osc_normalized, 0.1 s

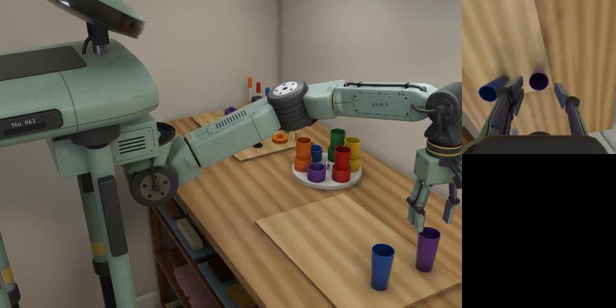R 693 -396 140, 0 0 -100, 97 -25 0, 58. Base. Camera -38 -1025 747, 37 81 -45, 90 -43 -3

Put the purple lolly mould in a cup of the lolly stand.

[0.004, -0.001, 0.000, -0.007, 0.008, -0.012, 0.03, 0.000, 0.000, 0.000]
